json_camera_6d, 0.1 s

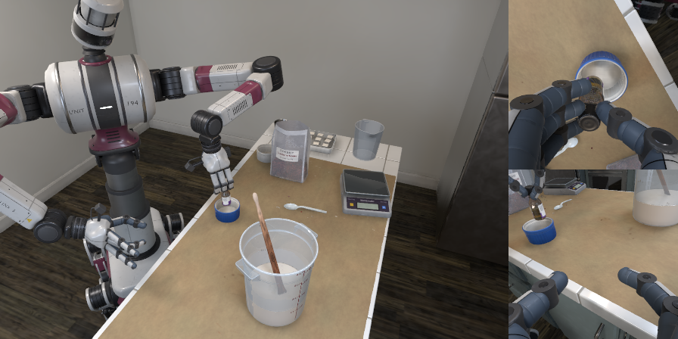R -330 186 1088, 93 15 33, 20 55 -81, 50, tips 0 -35 145, 23 102 129, 0 33 146, -23 102 129. L -109 54 1232, 13 80 58, -42 -49 77, 9, tips 0 12 143, 23 -11 146, 0 -16 145, -23 -14 146. Camera 874, 1 -83 -56
{"right": {"position": [-0.330, 0.186, 1.088], "rotation": [0.302, -0.820, -0.486, 0.200, 0.553, -0.809], "gripper": 0.050, "thumb": [0.000, -0.035, 0.145], "index": [0.023, 0.102, 0.129], "middle": [0.000, 0.033, 0.146], "ring": [-0.023, 0.102, 0.129]}, "left": {"position": [-0.109, 0.054, 1.232], "rotation": [-0.898, 0.344, -0.275, -0.421, -0.487, 0.765], "gripper": 0.009, "thumb": [0.000, 0.012, 0.143], "index": [0.023, -0.011, 0.146], "middle": [0.000, -0.016, 0.145], "ring": [-0.023, -0.014, 0.146]}}

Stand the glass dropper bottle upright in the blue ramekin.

{"right": {"position": [-0.349, 0.173, 1.083], "rotation": [0.338, -0.816, -0.470, 0.199, 0.550, -0.811], "gripper": 0.050, "thumb": [0.000, -0.035, 0.145], "index": [0.023, 0.102, 0.130], "middle": [0.000, 0.033, 0.146], "ring": [-0.023, 0.102, 0.130]}, "left": {"position": [-0.105, 0.067, 1.257], "rotation": [-0.889, 0.355, -0.288, -0.439, -0.488, 0.754], "gripper": 0.000, "thumb": [0.000, -0.008, 0.133], "index": [0.023, -0.012, 0.147], "middle": [0.000, 0.015, 0.127], "ring": [-0.023, -0.011, 0.145]}}
